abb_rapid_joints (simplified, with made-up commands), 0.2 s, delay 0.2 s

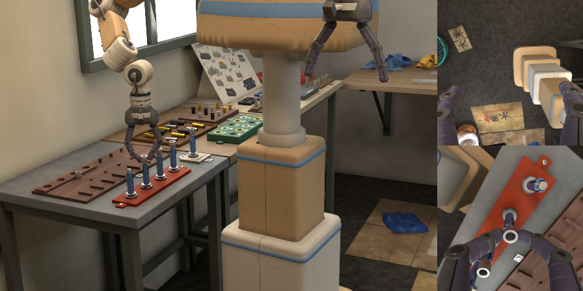R joints -1 67 -55 118 -46 -45 165, 130 -368 98, 1 0 -100, 59 -81 1, 16, tips 0 -16 146, 0 16 146. L joints 117 48 -102 133 -84 19 -95, 294 285 415, 0 0 -100, 0 -100 0, 126, tips 0 75 146, 0 -74 147. Torso joints 732. Base. Camera 1383 713 641, -79 -53 -30, -54 84 -3
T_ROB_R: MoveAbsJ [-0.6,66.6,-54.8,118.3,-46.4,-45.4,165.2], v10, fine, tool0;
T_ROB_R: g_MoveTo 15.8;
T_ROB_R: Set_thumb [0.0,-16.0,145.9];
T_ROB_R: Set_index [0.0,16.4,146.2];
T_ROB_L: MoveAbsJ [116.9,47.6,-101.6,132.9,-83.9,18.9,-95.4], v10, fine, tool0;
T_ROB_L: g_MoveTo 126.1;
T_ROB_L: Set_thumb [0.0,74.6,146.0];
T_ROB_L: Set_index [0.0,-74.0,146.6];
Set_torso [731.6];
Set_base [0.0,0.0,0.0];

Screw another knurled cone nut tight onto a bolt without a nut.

T_ROB_R: MoveAbsJ [-0.6,66.5,-54.8,118.3,-46.3,-45.5,165.2], v10, fine, tool0;
T_ROB_R: g_MoveTo 23.0;
T_ROB_R: Set_thumb [0.0,-20.4,145.9];
T_ROB_R: Set_index [0.0,21.0,146.4];
T_ROB_L: MoveAbsJ [116.9,47.6,-101.6,133.0,-83.9,18.8,-95.4], v10, fine, tool0;
